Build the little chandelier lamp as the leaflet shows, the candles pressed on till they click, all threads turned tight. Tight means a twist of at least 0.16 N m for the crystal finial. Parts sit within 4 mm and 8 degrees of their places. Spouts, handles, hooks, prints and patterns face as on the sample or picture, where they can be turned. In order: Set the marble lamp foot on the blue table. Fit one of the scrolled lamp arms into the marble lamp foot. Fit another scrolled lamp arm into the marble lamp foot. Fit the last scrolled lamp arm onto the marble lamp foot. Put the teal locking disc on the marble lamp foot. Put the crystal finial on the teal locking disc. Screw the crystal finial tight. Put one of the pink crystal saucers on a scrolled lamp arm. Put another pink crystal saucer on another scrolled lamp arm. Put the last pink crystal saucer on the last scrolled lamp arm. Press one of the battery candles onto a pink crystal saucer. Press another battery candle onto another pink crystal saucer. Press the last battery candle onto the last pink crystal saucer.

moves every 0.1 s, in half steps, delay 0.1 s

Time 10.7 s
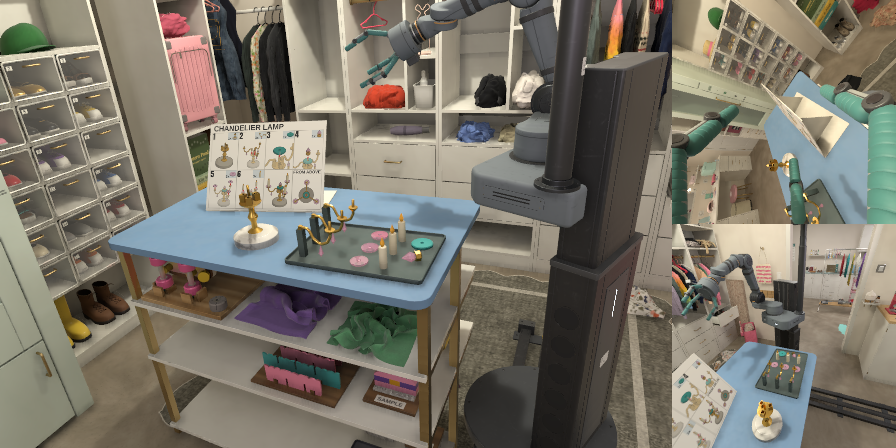C524 R506544641415544530547534581128e619498583

R343530487440538529500
R344544474436540527500
R353554463433544524500
R366548462431550523500e369536487
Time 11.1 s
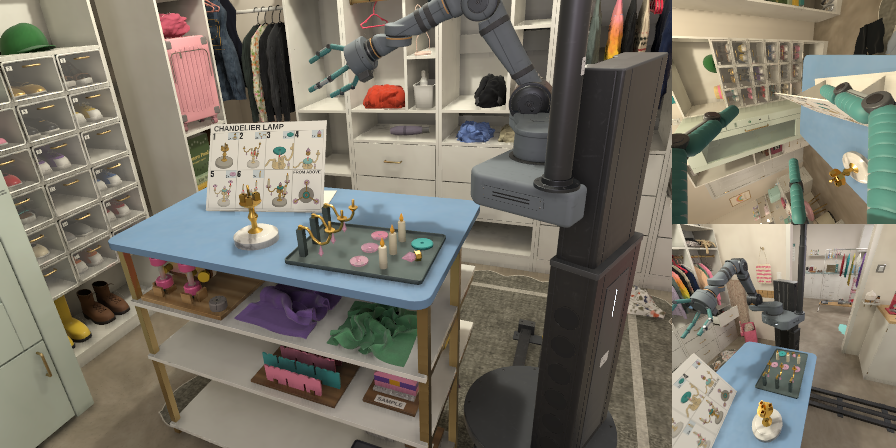C524 R473553637416543534554574540128e592503590

R384546459427556523500e377536478
R405554448425558519500e387538470
R418562428425556515500e392536461
R431576403426552509500
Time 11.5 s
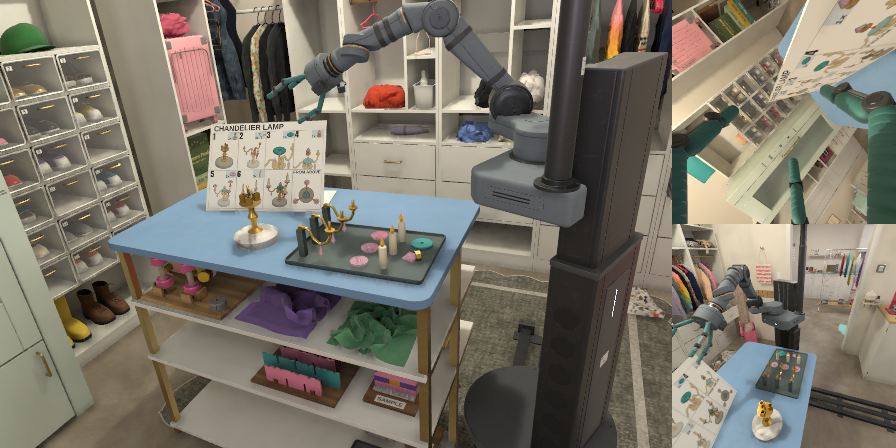C524 R450565626425552541545585473128e565510585

R440582380430548503500
R453584367434542499500
R468576362439536495500
R478568364446530492500
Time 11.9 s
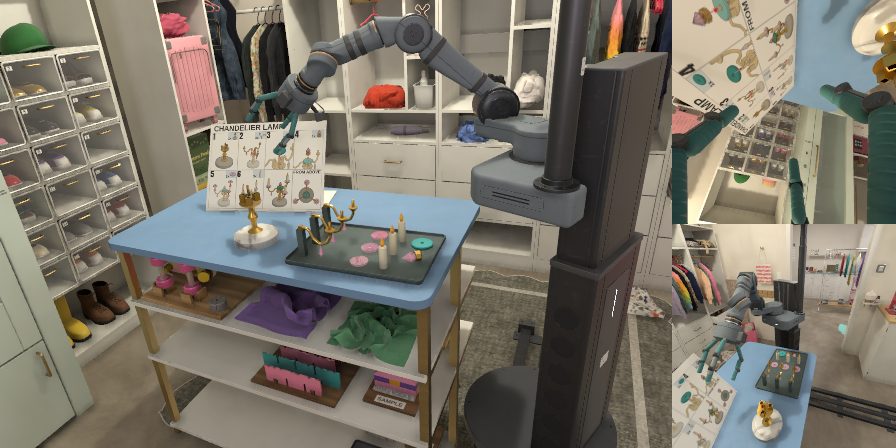C524 R439582600438571532525557422128e545518575

R486556371452524489500
R491544386460518489500
R495532405468514492500
R498522431478510494500
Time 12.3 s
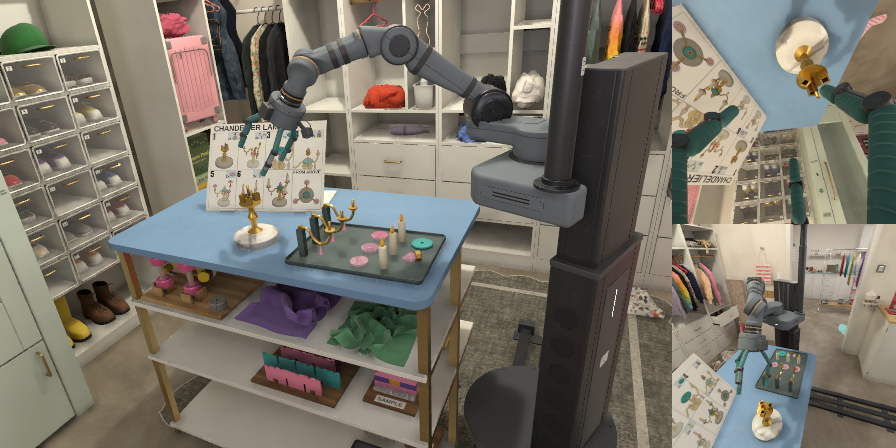C524 R436594573448584516513526404128e534523565

R500512458486506496500
R501504484
hold
hold
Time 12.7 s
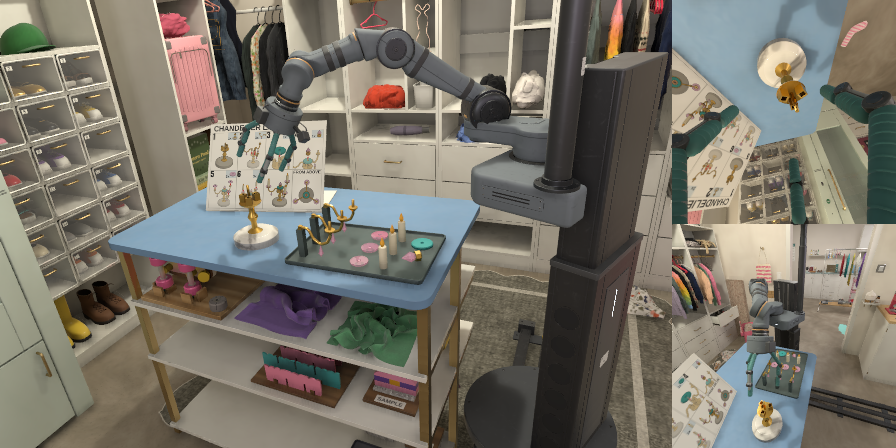C524 R436596565451587511509517402128e531524561

hold
R495506485504502493472
R490514470506506487500
R487518461507506485500
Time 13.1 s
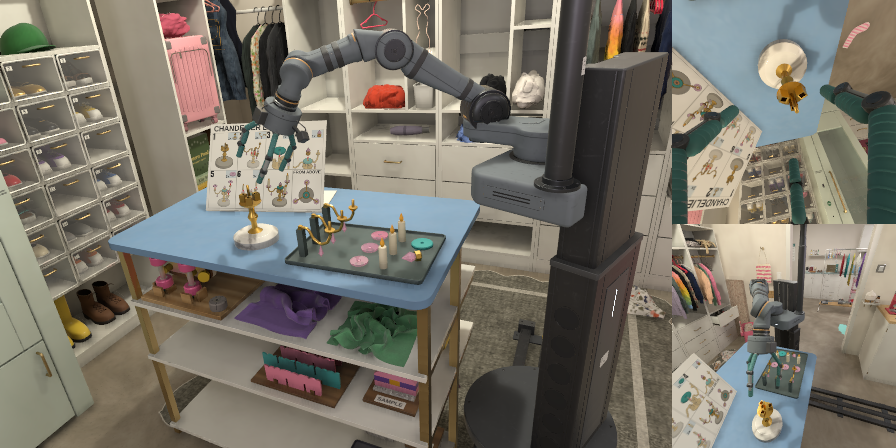C524 R436596563454588512509518402127e530525560

R487514468508506486500
R493506484
hold
hold
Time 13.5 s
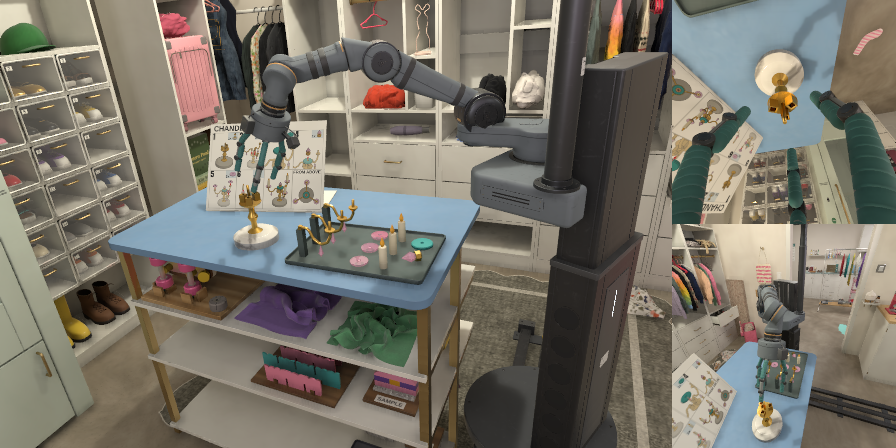C524 R434599558462591517507522403100e521530551

R502500501
hold
R498504499500500500486
R491520504
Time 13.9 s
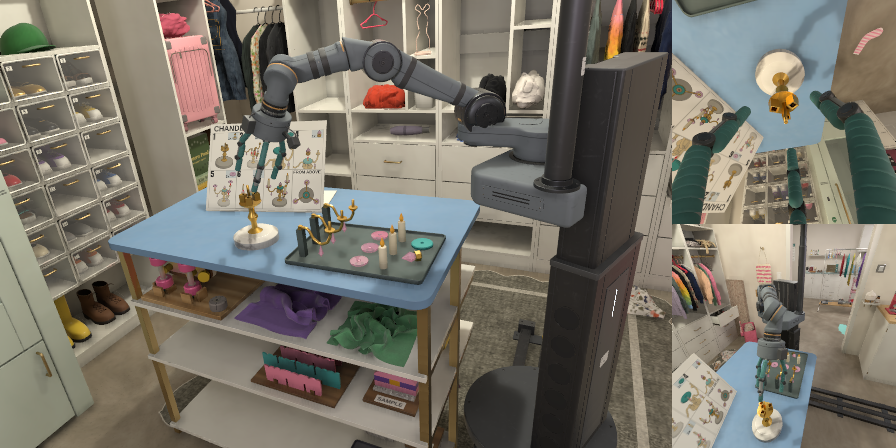C524 R434599558461591517507522403100e522530551

R484538507
R476556509
R472564511
R474560512500500500500
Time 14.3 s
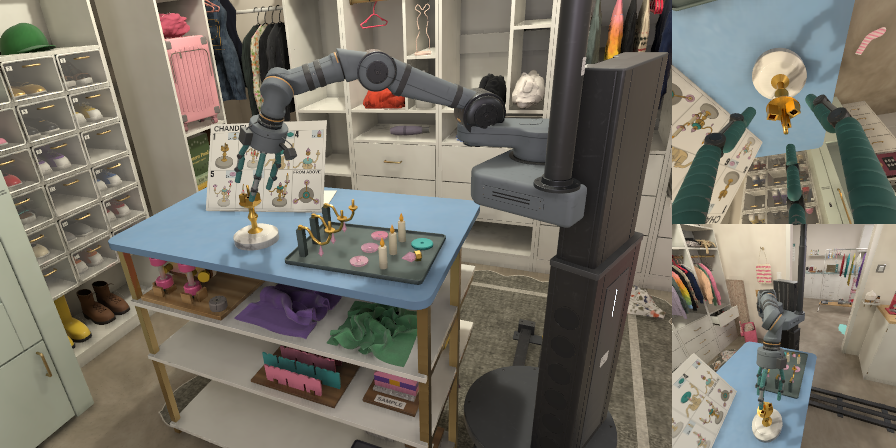C524 R430608559462591517507521403086e518535551

R477552511
R483538508
R488526504
R494512501
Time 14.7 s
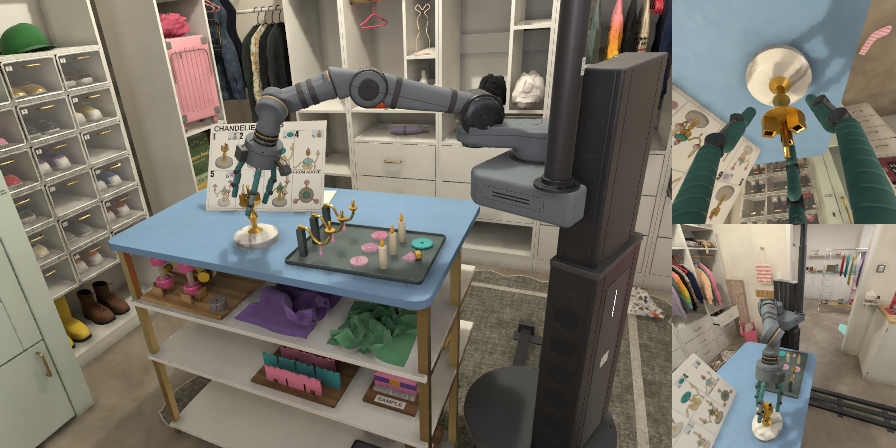C524 R426618561462591517507521403086e513544551

R497504501
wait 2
R500500500500500500460
R500500500500500500460
R500500500500500500460
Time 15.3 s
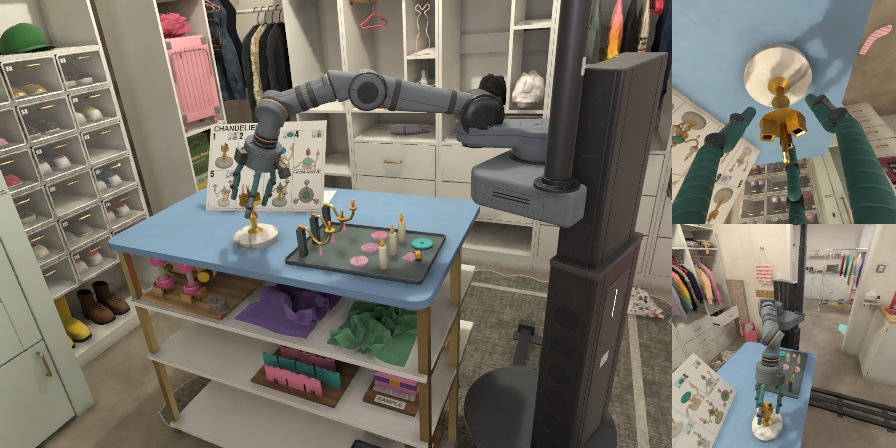C524 R425620562462591517507521403086e512546551

R502500501500500500460
R502500501500500500460
R500498500500500500460
R501500498500500500460
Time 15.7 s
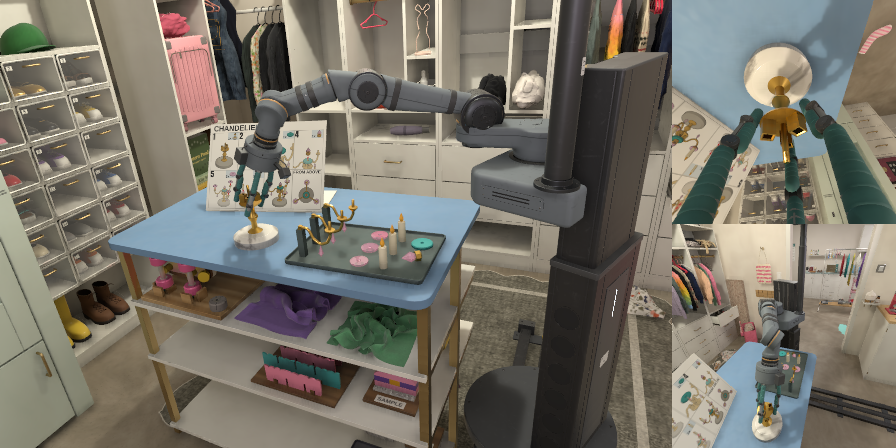C524 R425619562461591517507521403065e513546551

R501500498500500500460
R501500498500500500460
hold
hold
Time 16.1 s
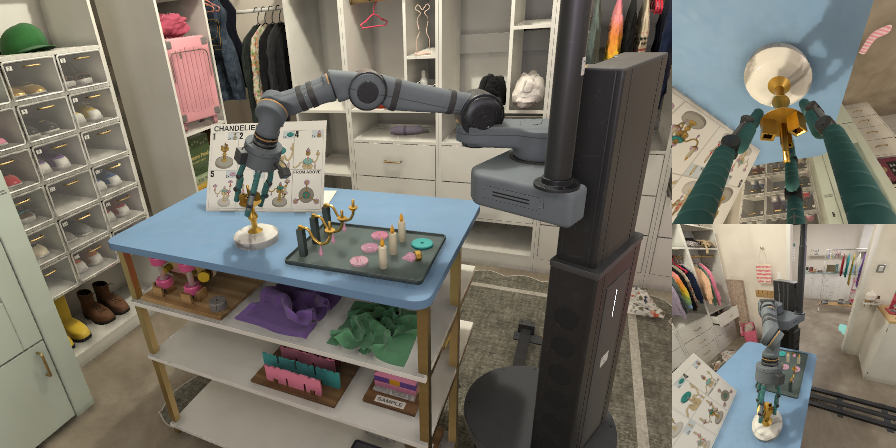C524 R425619562461591517507521403064e513546551

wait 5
R500490500
R502478501
R502456501
R502432504502502501500
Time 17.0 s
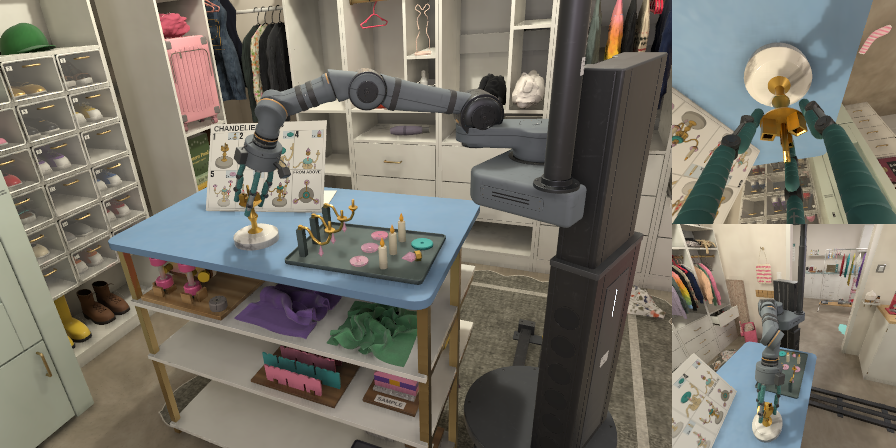C524 R425619562462591517507521403063e513545551

R509412508501504503500
R524400515499508502500
R541410533499512502500
R556432546499518502500
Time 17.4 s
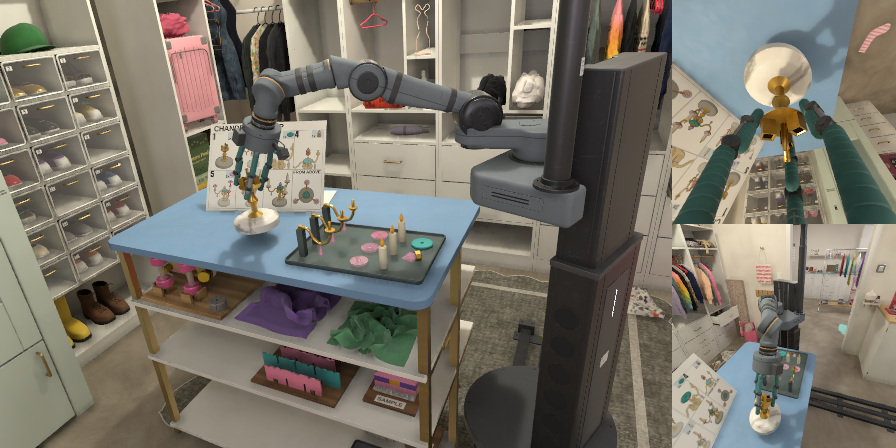C524 R428605563464591518504521402063e514539551

R568458557497524498500
R573472557496526495500
R574486555498528496500e543466536
R573494553497528498500e545470537
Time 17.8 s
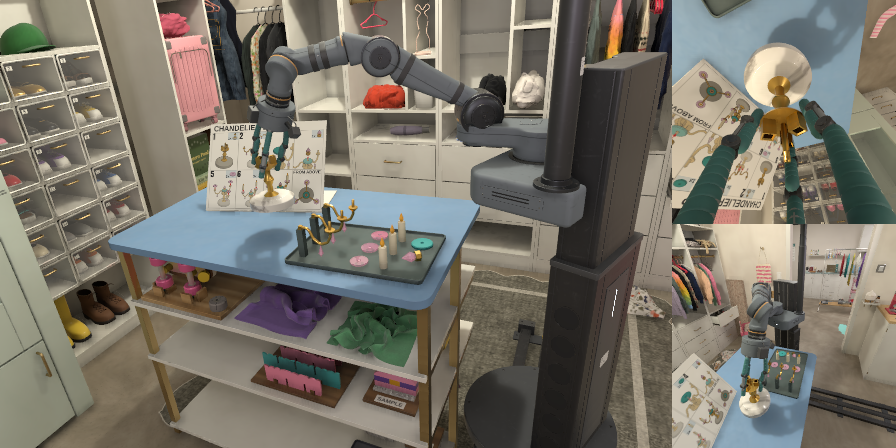C524 R440596575468592522488519403063e523526558

R579498551497528498500e545468533
R583498549498530496500e546468528
R587498538498530496500e546466521
R588496529499528497500e549464516
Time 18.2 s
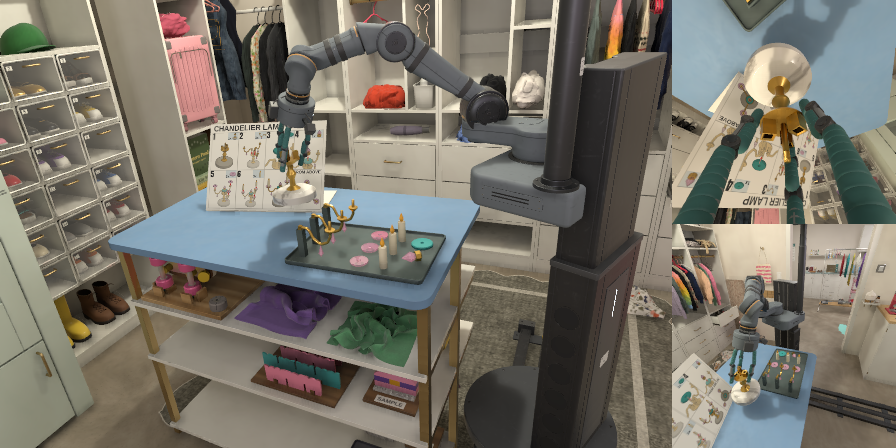C524 R456598587474593527468518407063e534520565

R592496519499528497500e550464510
R595496514499530497500e548466506
R596496505499530497500
R594494497501528498500
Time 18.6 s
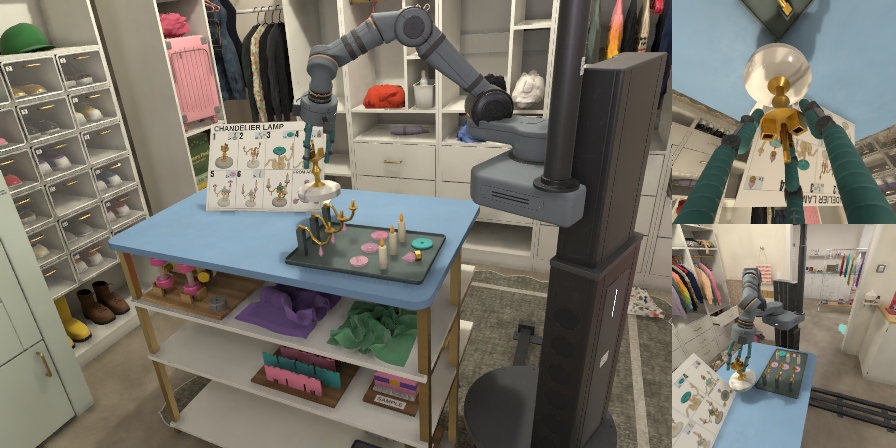C524 R475599592481593532448519417063e545512568

R595492488501528498500
R592492481501530498500
R592496477501530498500
R591502474501528498500
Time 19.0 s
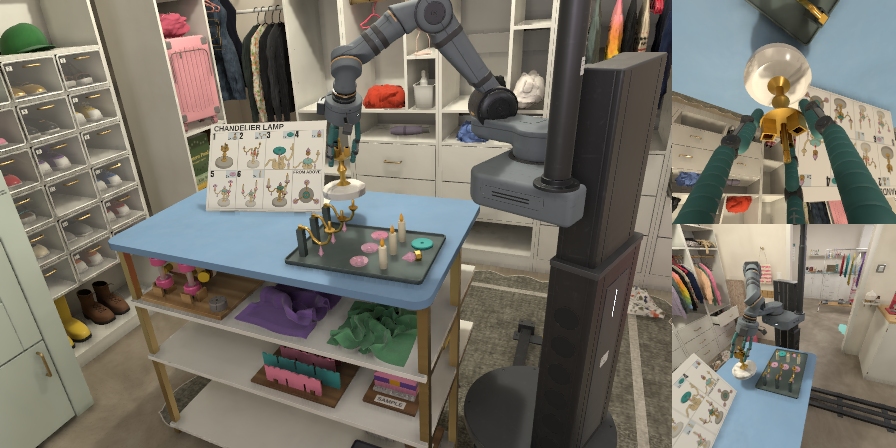C524 R494599591488592538432520430063e557506567

R589510475503526499500
R586518476503524499500
R575532478501518498500
R558544482499512497500
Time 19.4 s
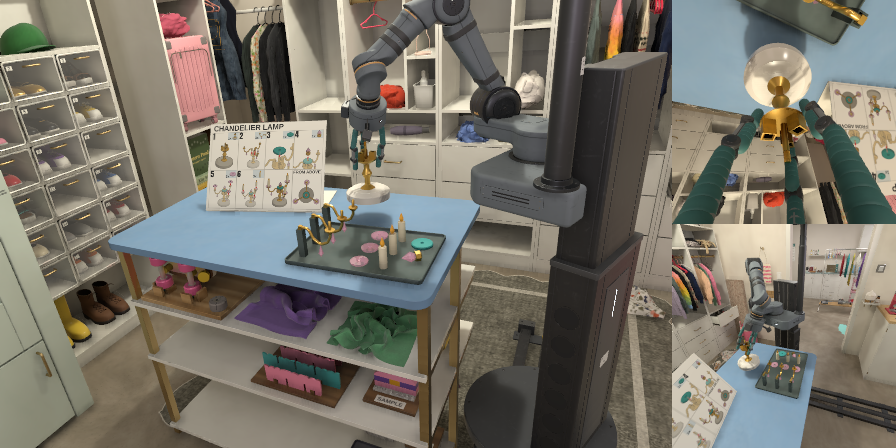C524 R513603587494591542419521445063e565502565

R535544489
R519534493
R508514495
R503498495500502500500
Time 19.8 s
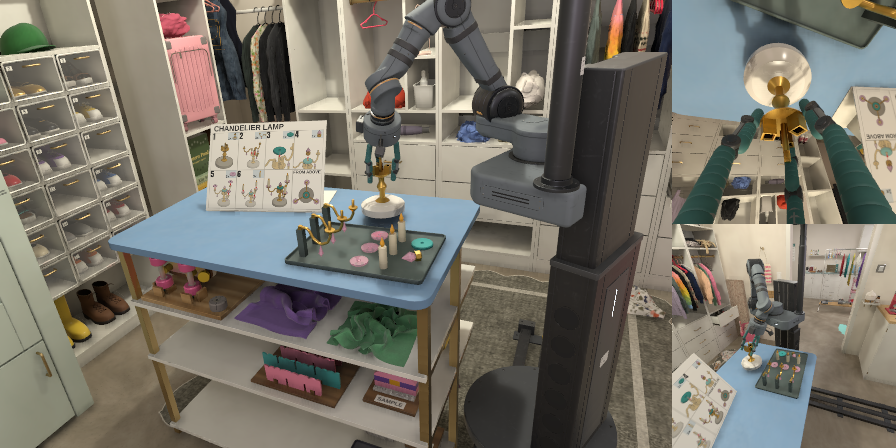C524 R521613585497591542417521449063e564504563

hold
R501492498500500500500
hold
hold
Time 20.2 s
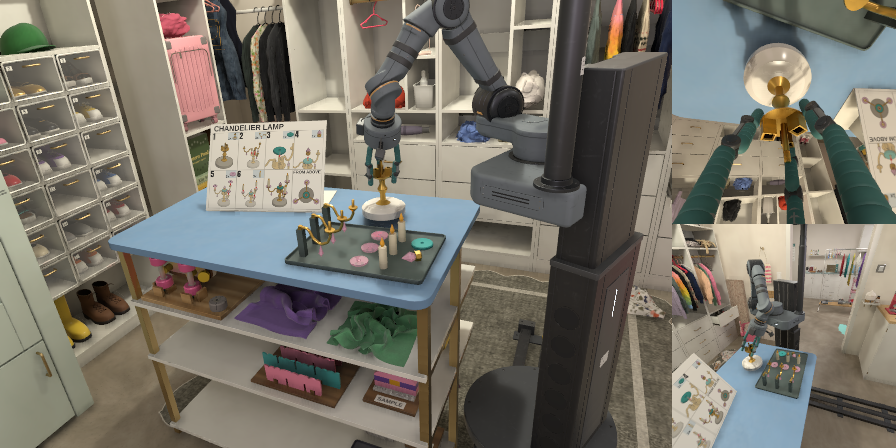C524 R521614585498591542416522450063e564505563

R502490497
hold
R502496497
R502506497
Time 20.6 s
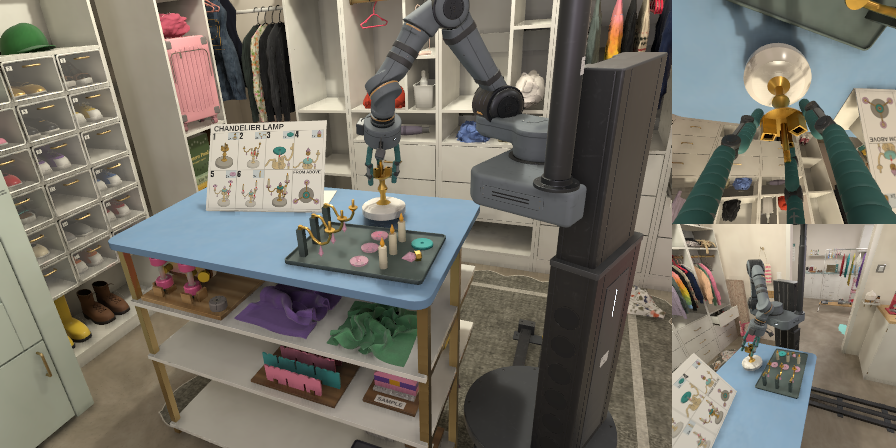C524 R521614585498591542416522450063e564504563

R502514497502502501500
R502514497
R502510497
R504506498
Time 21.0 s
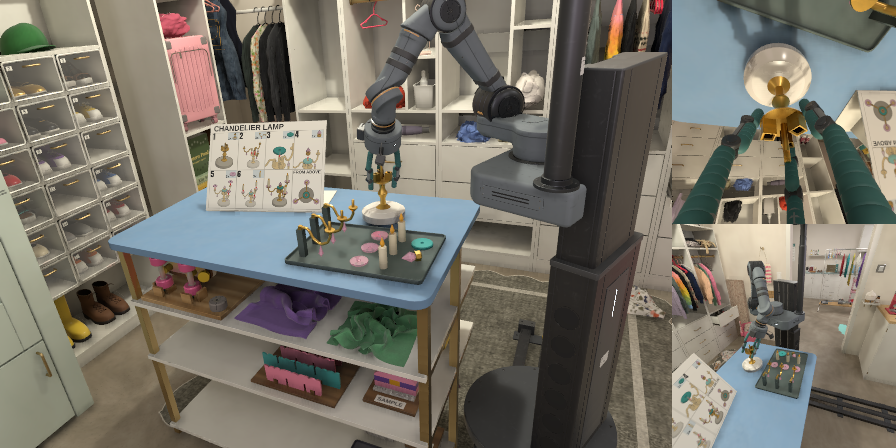C524 R521618585498590543416521451063e561506562

R503502499
hold
hold
R503510499499502502518
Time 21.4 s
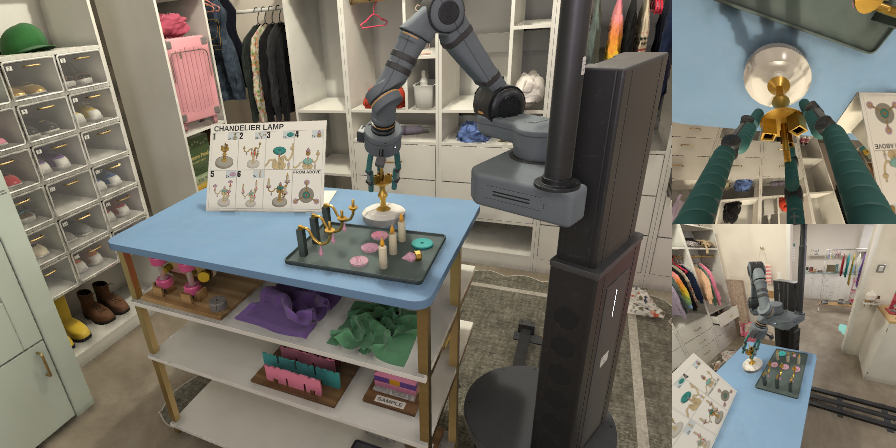C524 R521619585498590543416521450063e560507562

hold
R502506501500500500500
hold
hold
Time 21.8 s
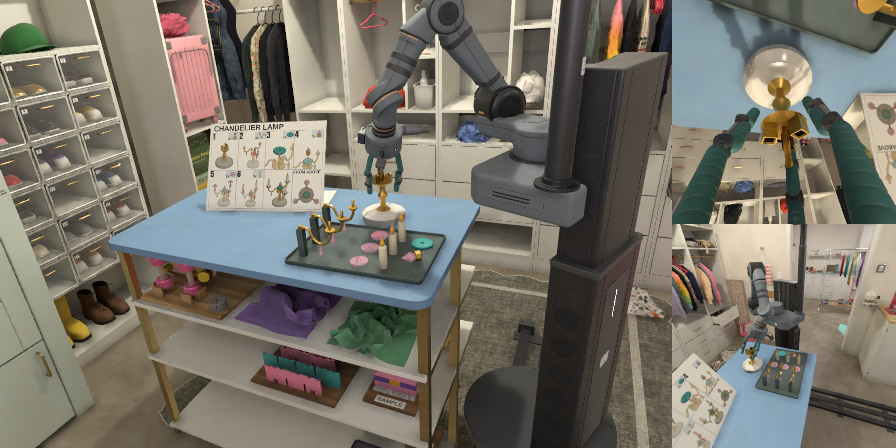C524 R521620585497590543416521451079e560508562

hold
R501496498
R500490496
R500470486
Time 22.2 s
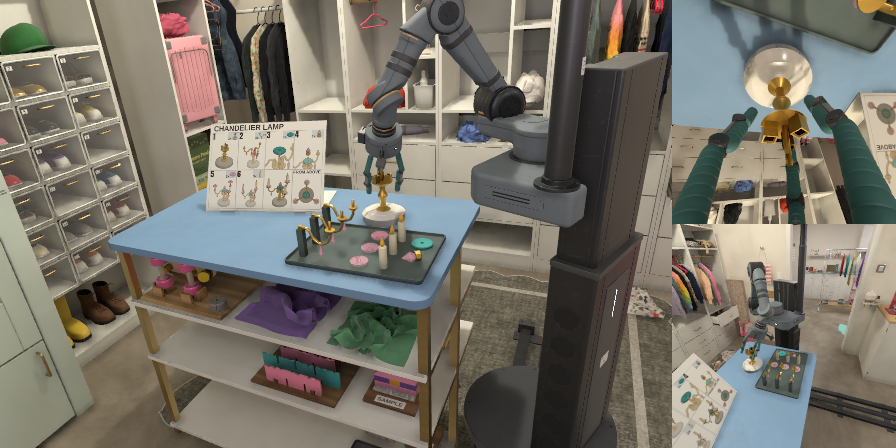C524 R522620585497590543416521451081e560507562

R501442472
R501420468494508506500
R501410472486522515500
R492420471476534523500
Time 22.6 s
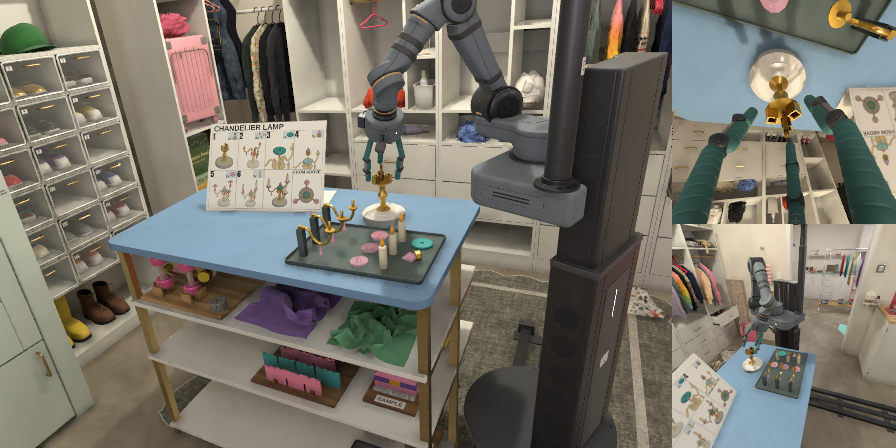C524 R522606579496592540413516453081e567502562

R474444465467542531500
R459472456462548535500
R449496445462550535500
R443512436464554532500
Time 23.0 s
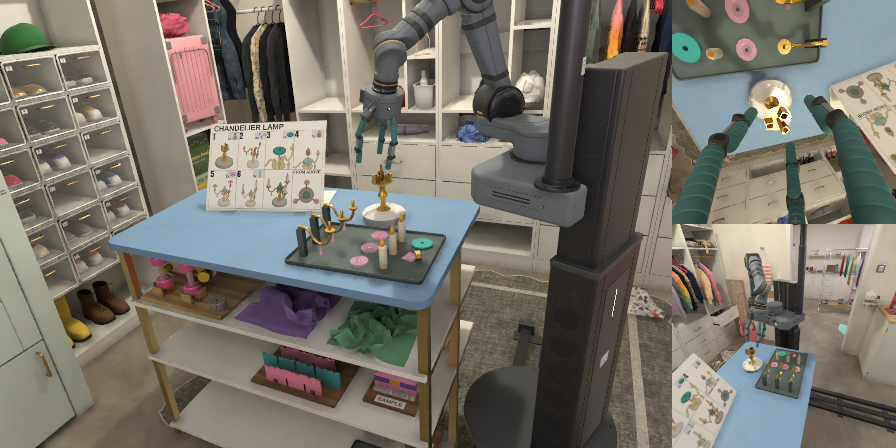C524 R516596570484597520402487483081e579497567

R441524435466558524500
R445536440471558505500
R454552448477558484500
R468560461484546473500
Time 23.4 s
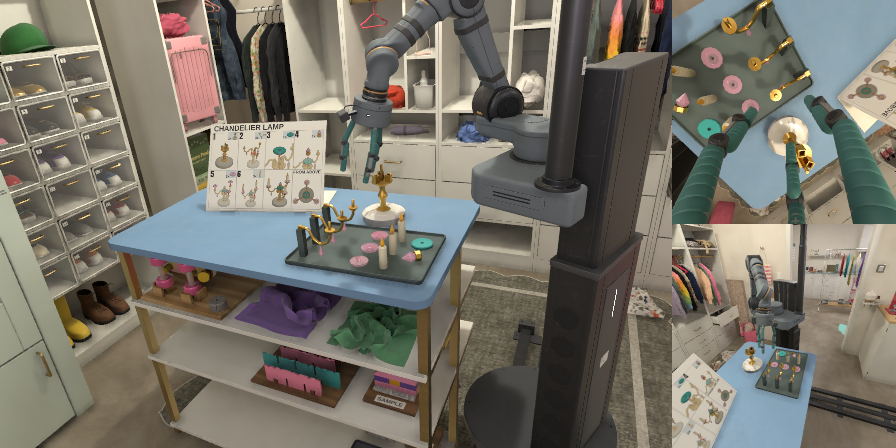C524 R505602557479598507407478529081e572500565

R481560477489528477500
R495544492494512487500
R503520499
hold
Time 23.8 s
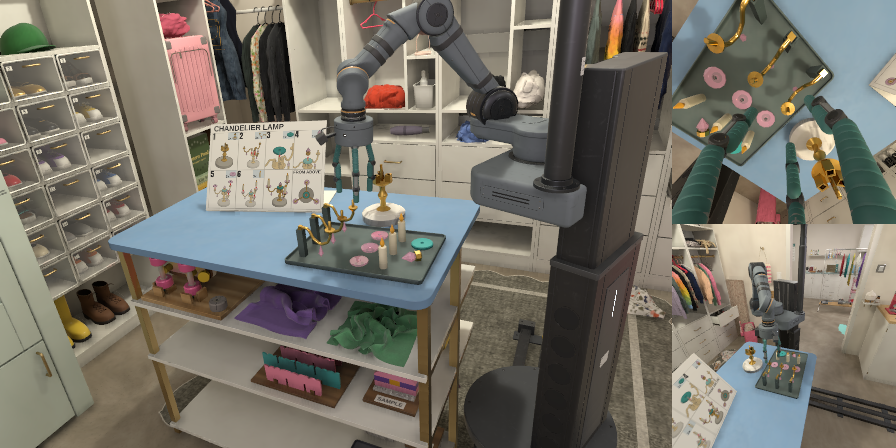C524 R501613553496600502412495548081e554507561

R500498500501500503500
hold
hold
R494496506500498500460
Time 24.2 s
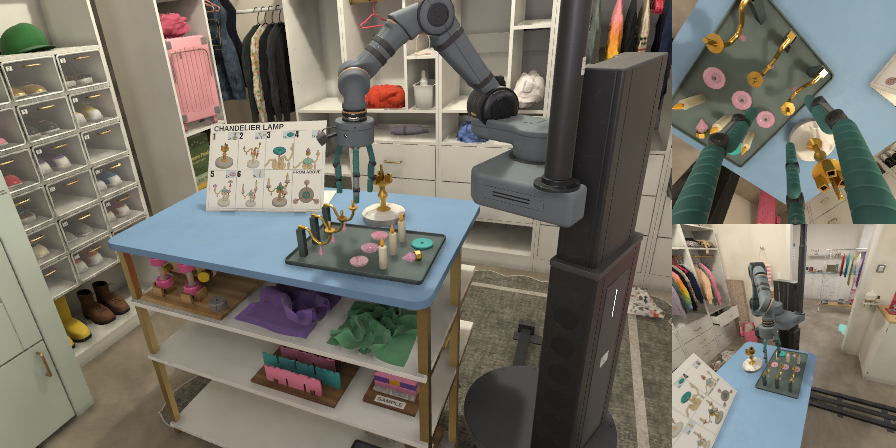C524 R501613553495600503412494548081e554507561

R486494510498498499460
R489496510498498499460
R495500504
hold
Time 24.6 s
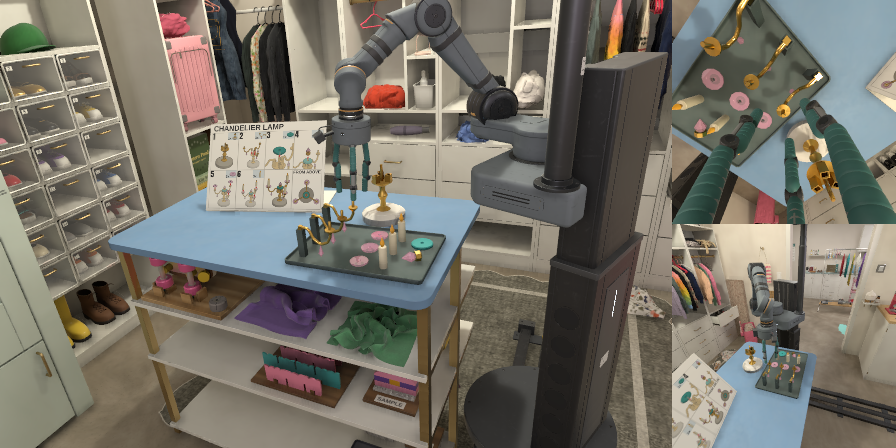C524 R499612554495600502412495547062e553508562

hold
hold
hold
hold
R500518500
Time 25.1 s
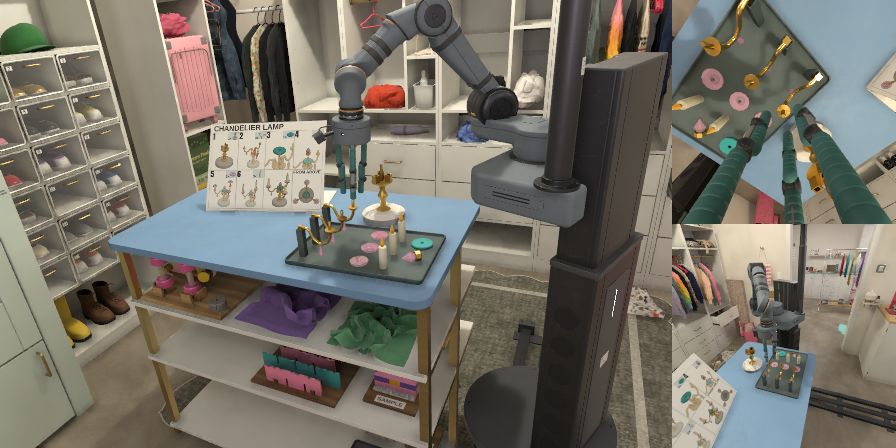C524 R499612554495600502412495547040e553508562

R500538500
R497548501
R497546501
R498536499
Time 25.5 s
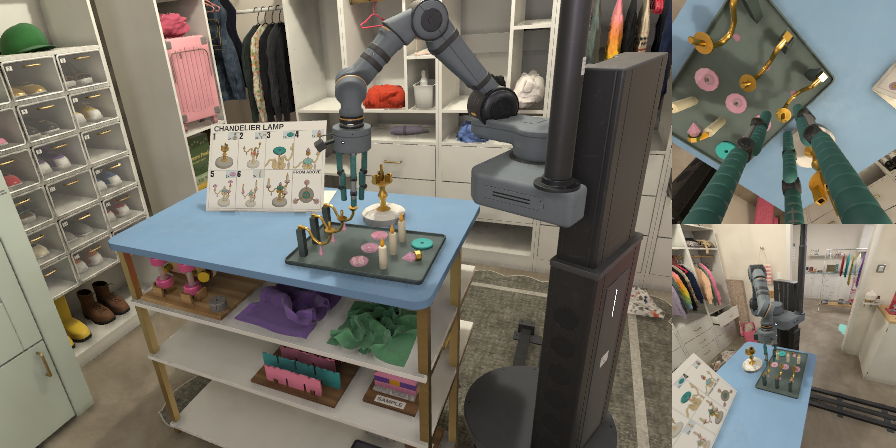C524 R499619554495600502412495547040e550511561

R500524500
R500512500
hold
hold
